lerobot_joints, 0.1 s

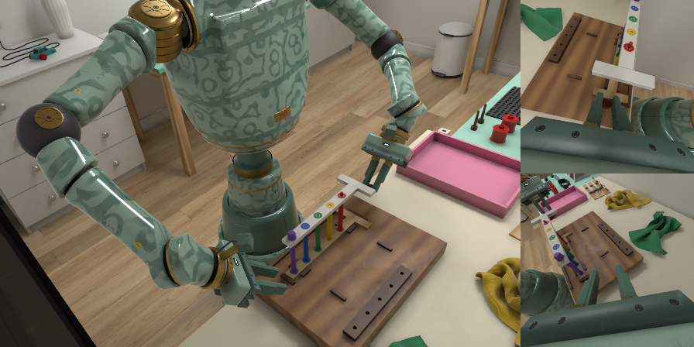R joints 71 73 -105 87 -38 43 -111, 441 -348 954, 32 69 -65, 91 -42 0, 30. L joints 35 36 -62 97 93 -59 147, 392 49 897, 2 -69 -72, -100 -3 0, 17. Torso joints 435. Base. Camera 799 -661 1588, -59 51 -62, 70 71 -9
{"right_j1.pos": 70.7, "right_j2.pos": 73.0, "right_j3.pos": -105.0, "right_j4.pos": 87.3, "right_j5.pos": -37.8, "right_j6.pos": 43.2, "right_j7.pos": -111.2, "right_grip.pos": 28, "left_j1.pos": 35.5, "left_j2.pos": 36.1, "left_j3.pos": -62.0, "left_j4.pos": 97.3, "left_j5.pos": 92.8, "left_j6.pos": -59.5, "left_j7.pos": 146.7, "left_grip.pos": 15, "t1.pos": 434.5, "forward.pos": 0.0, "left.pos": 0.0, "turn_left.pos": 0.0}

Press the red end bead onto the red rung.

{"right_j1.pos": 70.7, "right_j2.pos": 73.0, "right_j3.pos": -105.0, "right_j4.pos": 87.3, "right_j5.pos": -37.9, "right_j6.pos": 43.2, "right_j7.pos": -111.2, "right_grip.pos": 28, "left_j1.pos": 39.9, "left_j2.pos": 38.8, "left_j3.pos": -62.0, "left_j4.pos": 104.5, "left_j5.pos": 94.7, "left_j6.pos": -63.5, "left_j7.pos": 155.1, "left_grip.pos": 0, "t1.pos": 434.5, "forward.pos": -0.1, "left.pos": 0.0, "turn_left.pos": 0.0}
